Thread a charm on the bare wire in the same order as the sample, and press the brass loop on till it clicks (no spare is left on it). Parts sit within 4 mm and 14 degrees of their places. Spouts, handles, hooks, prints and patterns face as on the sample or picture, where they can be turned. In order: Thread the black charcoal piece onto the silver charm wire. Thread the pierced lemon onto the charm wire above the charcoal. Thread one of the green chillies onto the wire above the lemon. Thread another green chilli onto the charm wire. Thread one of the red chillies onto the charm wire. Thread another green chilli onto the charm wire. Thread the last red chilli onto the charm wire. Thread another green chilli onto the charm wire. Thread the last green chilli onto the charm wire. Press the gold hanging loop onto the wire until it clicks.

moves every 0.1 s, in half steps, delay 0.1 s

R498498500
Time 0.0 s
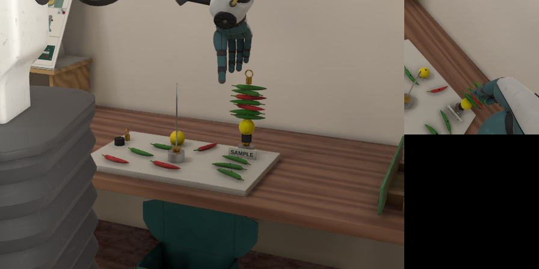C518 R514581609500600500512500599096t515488623i521606624m504606625r487607622l472604602e535488521

Rm500498500
Ri498500500m500481499r500489501l500498501
R496496500i496500500m500456485r500458494l502476507
Ri495500500m502446462r502437467l506446496
Rm502461457r503452448l507440467
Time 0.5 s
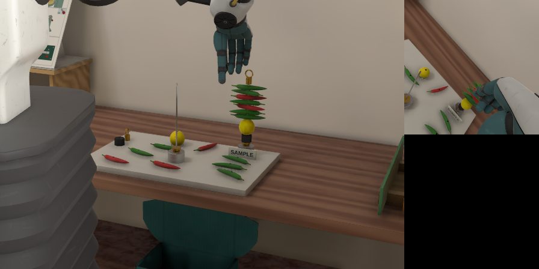C518 R514581609500600500512500599085t515488623i518605624m504570616r487574619l473587608e535488521

Ri498500500m502484471l504464455
Rl501491466
Rm500499494l500501486
Rm500500495r500500495
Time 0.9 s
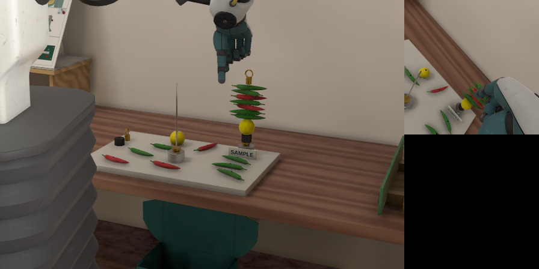C518 R514581609500600500512500599072t515488623i515605624m506543579r490540571l478538563e535488521

Rl501501497 B501503499
Rr500500498 B502510495
Rr500500499 B504521491
B507531486
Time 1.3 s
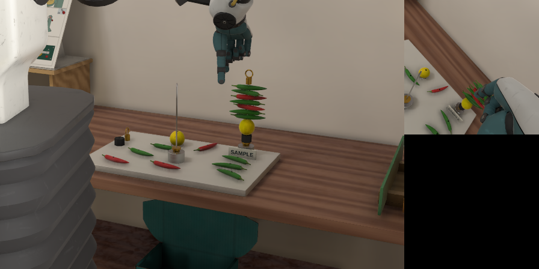C518 R514581609499600500513500599072t515488623i515606624m506543574r490540567l479539559e534488521

B510541482
B512549478
B513556475
B514560473
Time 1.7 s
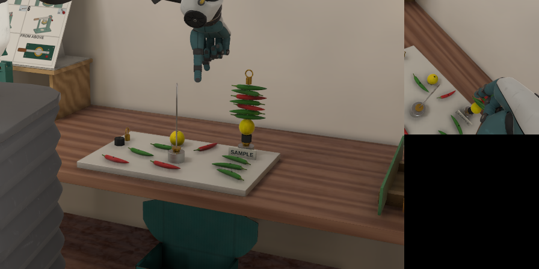C518 R500581610500600500518500598072t515488623i515606624m506543574r490540566l479539559e518487521

B515563472
B516566471
B516566470
B516565471
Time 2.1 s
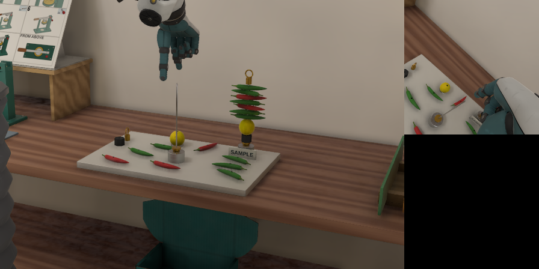C518 R483581612500600500527500596072t515488623i515606624m506543574r490540566l479539559e494488522

B515561473
B513556475
B511549478
B510542481
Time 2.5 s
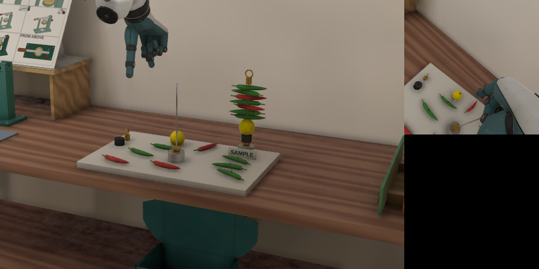C518 R467581617500600500534500594072t515488623i515606624m506543574r490540566l479539559e470488525

B508533485
B505522490
B502511495
hold
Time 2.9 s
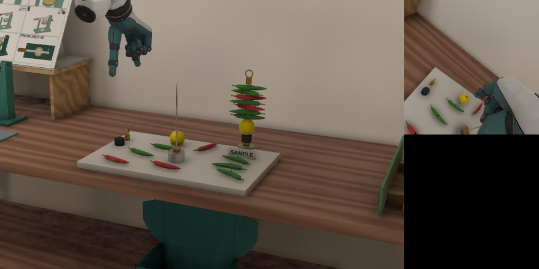C518 R459581619500600500538500592072t515488623i515606624m506543574r490540566l479539559e457489528

hold
hold
hold
hold
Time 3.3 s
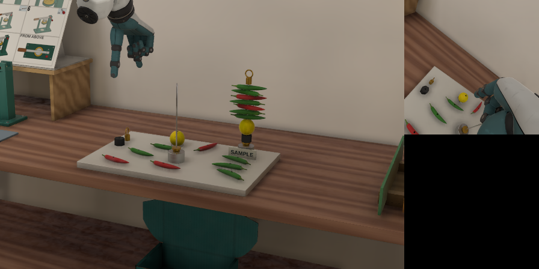C518 R460581618499600500538500592072t515488623i515606624m506543574r490540566l479539559e456488528

hold
hold
hold
hold
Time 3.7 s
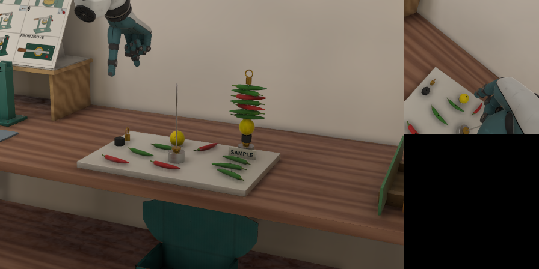C518 R459581619500600500538500592072t515488623i515606624m506543574r490540566l479539559e456488528

R498502500
R496514502e502522498
R496530502e502538496
R496538500e503548492
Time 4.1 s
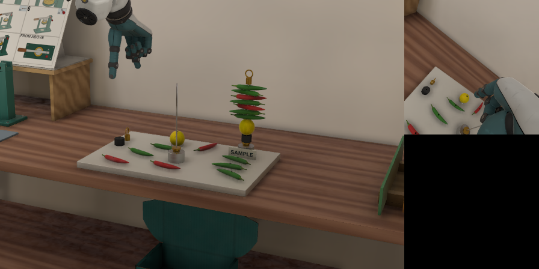C518 R459583619500600500538500592072t515488623i515606624m506543574r490540566l479539559e456489529

R498522502e503536492
R498504502
hold
hold
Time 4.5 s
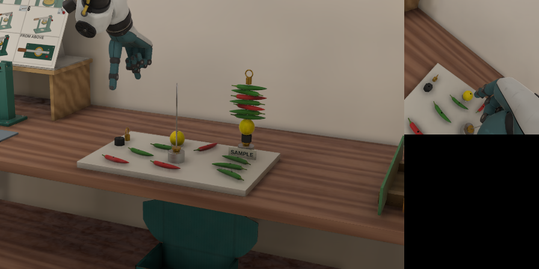C518 R459588619500600500538500592072t515488623i515606624m506543574r490540566l479539559e456496528

hold
hold
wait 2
R500498498502502500500
R503500494
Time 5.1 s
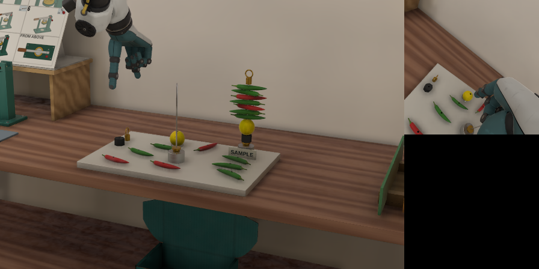C518 R459588619500600500538500592072t515488623i515606624m506543574r490540566l479539559e456495528

R503500492504504502500
R505502492506506503500
R507502491508506503500
R509504489508508505500
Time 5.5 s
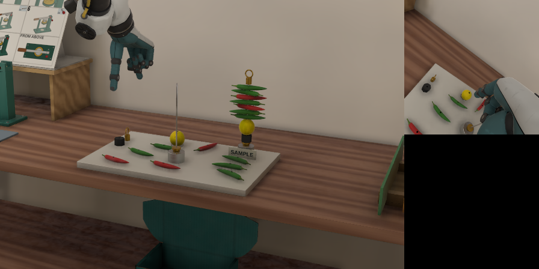C518 R460589617498600503541498591072t515488623i515606624m506543574r490540566l479539559e458499524

R510506487508508505500
R510508485509510505500
R510512485509512505500
R510514485511512507500
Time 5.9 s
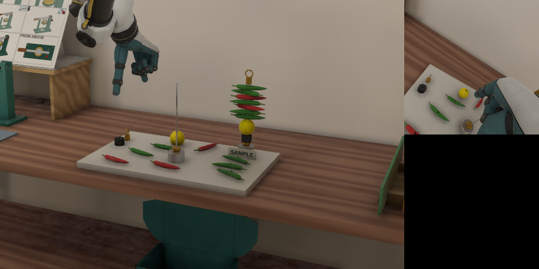C518 R463590615495599509546494588072t515488623i515606624m506543574r490540566l479539559e459508516

R510516485511512507500
R506518485513514508500
R504520484513514510500
R502522484513514510500
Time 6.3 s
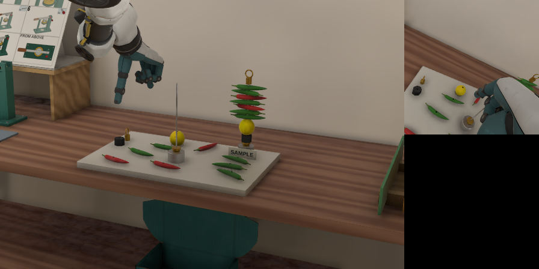C518 R465594612491598518555490583072t515488623i515606624m506543574r490540566l479539559e459522506

R500524486513516510500
R493526487513516510500
R491528491511516511500
R489528493511516511500e461588473
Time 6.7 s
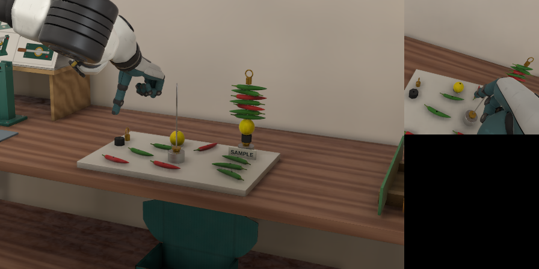C518 R465599609486595529565487575072t515488623i515606624m506543574r490540566l479539559e454541497

R487532494513518513500e452602477
R482528498513516513500
R480528500511516511500
R477526504511514511500
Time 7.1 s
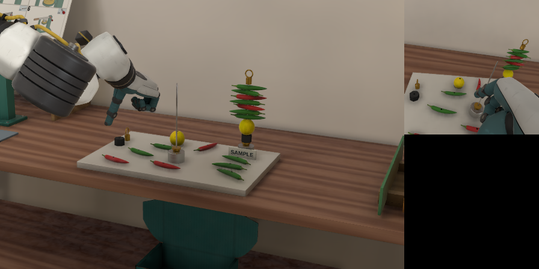C518 R463606608481590538574487566072t515488623i515606624m506543574r490540566l479539559e445560492

R473526505509514513500
R473526505509514513500
R471524509509514513500
R473522509507512511500
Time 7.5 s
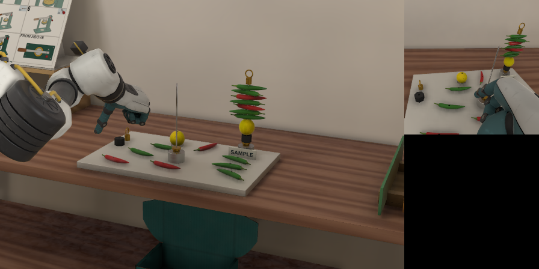C518 R458611608478585547582490557072t515488623i515606624m506543574r490540566l479539559e432577492

R471518511507510511500
R473516509507510511500
R475514511505508511500
R477510511503508508500
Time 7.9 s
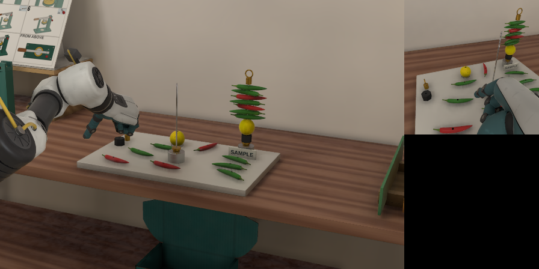C518 R452616610475581553587495549072t515488623i515606624m506543574r490540566l479539559e420589495

R479508510503506508500
R481506508503504506500
R483504508504504504500
R487502507502504504500
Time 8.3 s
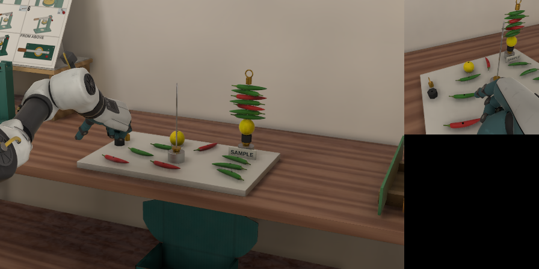C518 R447618612473578556589499545072t515488623i515606624m506543574r490540566l479539559e412594498

R491502505
R496500504
hold
hold
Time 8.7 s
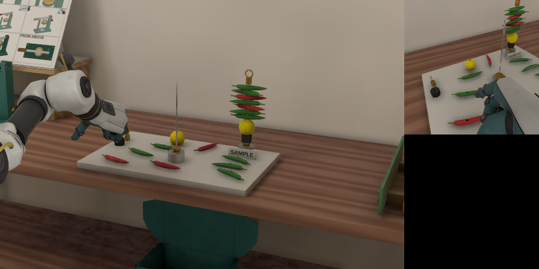C518 R446619613472577558590500544072t515488623i515606624m506543574r490540566l479539559e409597500

hold
hold
R496496504
R496494504
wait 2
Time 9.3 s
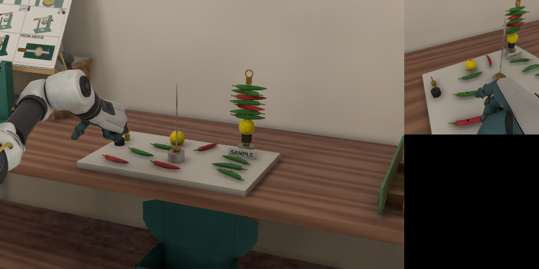C518 R445618613472577558590500544072t515488623i515606624m506543574r490540566l479539559e409597500

hold
R501502512500502500500t500511502i500489502
R501504524498504500500
R503506547496508498500t500513501i500486501
R507508565492514495500t500510500i500489500
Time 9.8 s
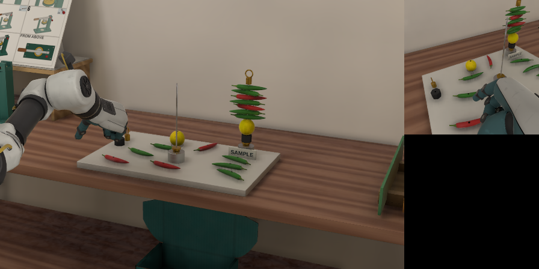C518 R446619615473577558591500542059t515496625i515596626m506543574r490540566l479539559e406599504

R509512585489520495500t500509499i500490499
R509512598485522494500t500509499i500490499
R508514604484524496500t500510500i500488500
R509514602484524496500t500511500i500495500
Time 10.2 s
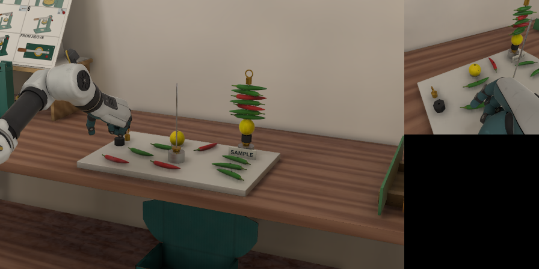C518 R448622631482582555595500531039t515509624i515582625m506543574r490540566l479539559e393607531

R506514589486522496500t500509500i500495500
R506514571488518497500t500501500i500496500
R503516545492510497500t500509498i501485497m500500498r500501498l500500499
R500516520496506498500t500503500i500497500m500501500r500501500l500499500
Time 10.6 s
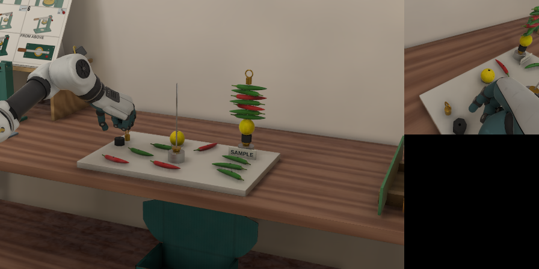C518 R450626650492587548599501516025t515519624i515574625m506543574r490540566l479539559e387602557

R498510504t501513498i501491498m500500498r500500498l500500499
R498502500t500497501i499507502m500500501r500500501l500500501
Ri499506501
Rm500500502
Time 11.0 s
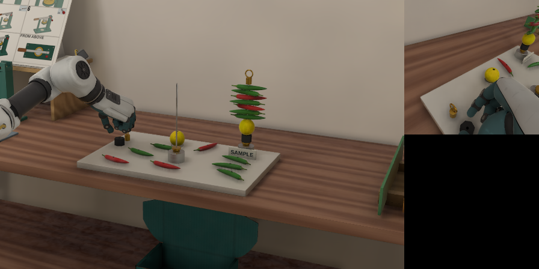C518 R451628653494588546599500513013t516527623i516566624m506543572r490540565l479539559e387601560

hold
hold
R498496498
R498496496
hold
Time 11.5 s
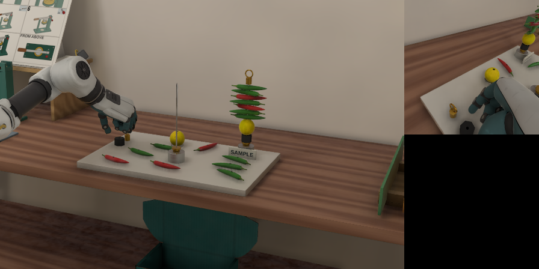C518 R451628653494588547599500513023t515521625i515573625m506543574r490541566l479539560e387601560

hold
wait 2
R498500500
R498504500
R500508498
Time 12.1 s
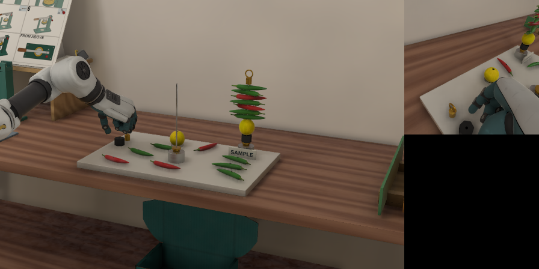C518 R451629653494588547599500513023t515521625i515573625m506543574r490541566l479539560e387601560

R500508498
R500508500
R500508500
R498508500
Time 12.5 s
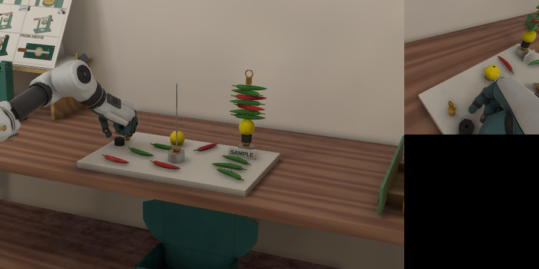C518 R451631653494588547599500513023t515521625i515573625m506543574r490541566l479539560e387601559

R498508498
R498508500
R498508500
R498508500
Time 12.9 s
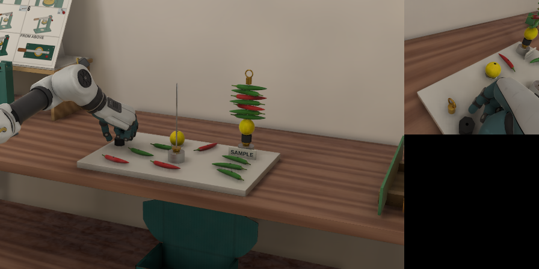C518 R451634653494588546599500513023t515521625i515573625m506543574r490541566l479539560e387601559

R496508498
R498508498
R498508500
R498496500
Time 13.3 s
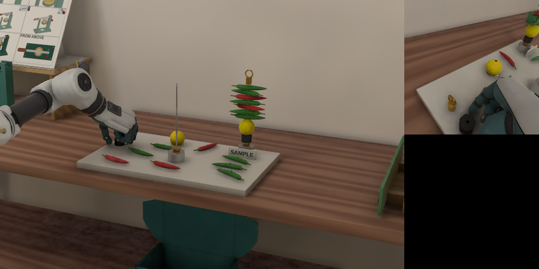C518 R451635653494588547599500513023t516521625i515573625m506543574r490541566l479539560e387602559

hold
Rt499500500
hold
hold
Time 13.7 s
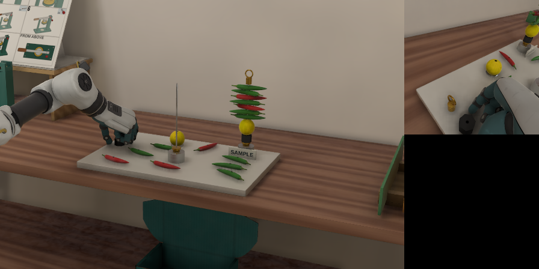C518 R451635653494588546599500513023t515520625i515573625m506543574r490541566l479539560e387602559

hold
R496494500t500506500i500495500
hold
R496494500t500505500i500495500
Rt500505500i500495500
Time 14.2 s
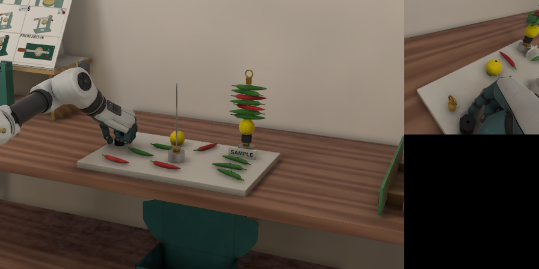C518 R451635653494588547599500513017t515525625i515569625m506543574r490541566l479539560e387602559

Rt500504500i500495500
Rt500505500i500495500
Rt500502499i500498499
Rt500505498i501495498m500500498r500500498l500500498
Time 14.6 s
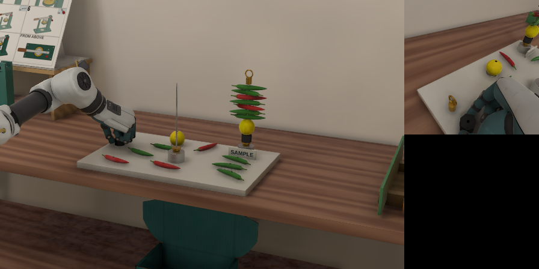C518 R451635653494588547599500513011t515529625i515565626m506543574r490541566l479539560e387602559

Rm500500497r500500497
Rt500506499i500495499m500500497l501500497
Rm500500497r500500497
Rt500505499m500500497r500500497l500500498
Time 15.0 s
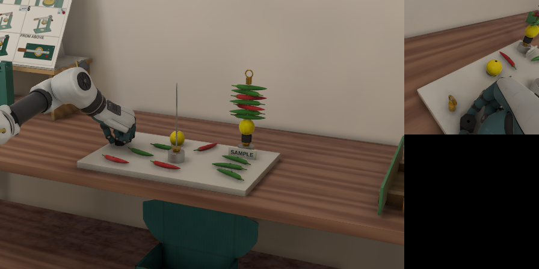C518 R451635653494588547599500513010t515529624i515565625m506544571r490540563l479539557e387602559

Ri501494499m500500497l500501498
hold
R498494500m500500498r499501499l500501499
R498484498500498500500
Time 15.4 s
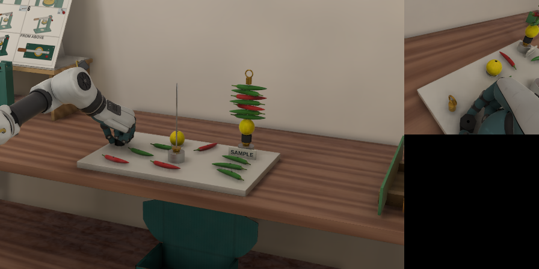C518 R451635653494588547599500513010t515529624i515564625m506544568r490541561l479540555e387602559

R503468494
R514444485
R525424477500498500500
R534410468
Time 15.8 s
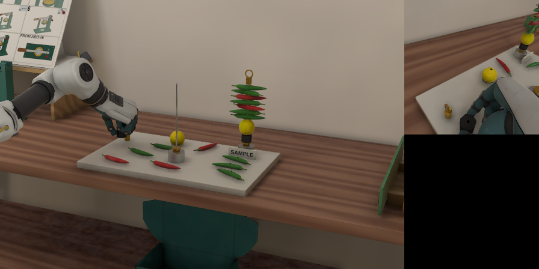C518 R453627651493588547599500514010t515529624i515564625m506544567r490541560l478541554e388602558

R543406461500496500500
R547404457
R549406457500498500500
R551404457500498500500
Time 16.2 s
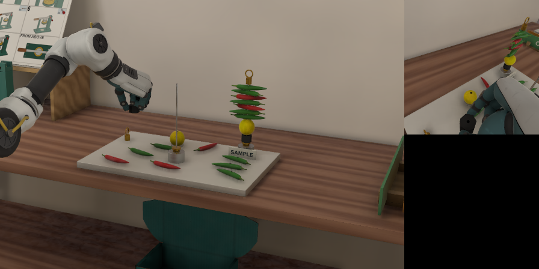C518 R463608643492588547599500516010t515529624i515564625m506544567r490541560l478541554e400600555

R553410456500496500500
R560416452
R566422451
R566438451500498500500
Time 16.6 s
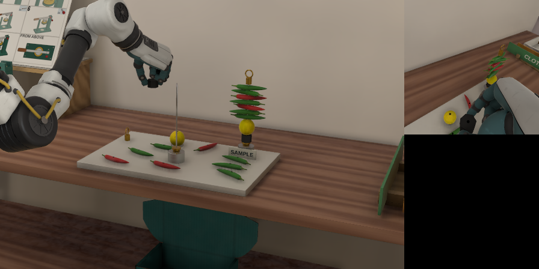C518 R475590634491588547598500518010t515529624i515564625m506544567r490541560l478541554e418595549

R559458454
R542480464
R524496481
R507502493
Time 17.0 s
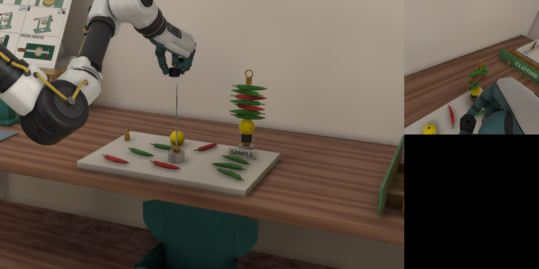C518 R487584625491588546598500519010t515529624i515564625m506544567r490541560l478541554e435585537

hold
hold
hold
hold
R500500500
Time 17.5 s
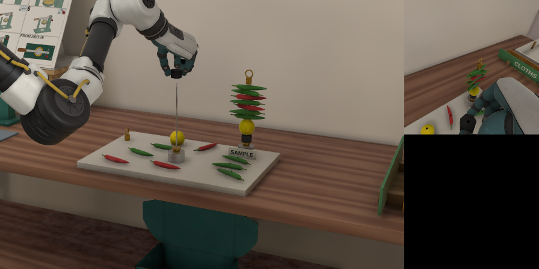C518 R487584625491588546598500519010t515529624i515564625m506544567r490541560l478541554e436584535

R500504500
R500506500
R498508500
R498508500
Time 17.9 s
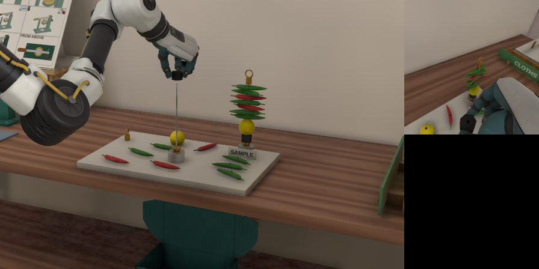C518 R488586625491588546598500519010t515529624i515564625m506544567r490541560l478541554e436584535

R498508500
R498508500
R496508500
R496506500
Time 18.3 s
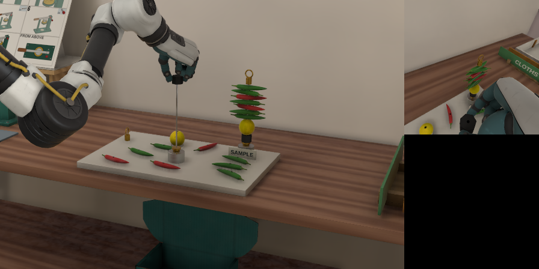C518 R488588625491588546598500519010t515529624i515564625m506544567r490541560l478541554e435585534

R498504500
R498502500
hold
hold
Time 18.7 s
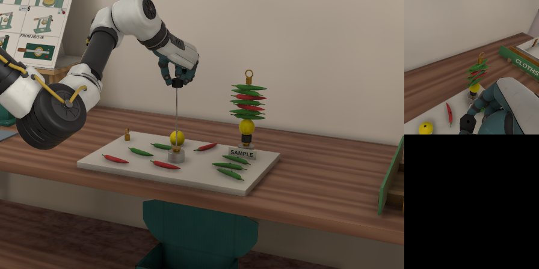C518 R488590625491588546598500519010t515529624i515564625m506544567r490541560l478541554e435586534

Rt501506499i500495499
hold
R498508500
R498522500
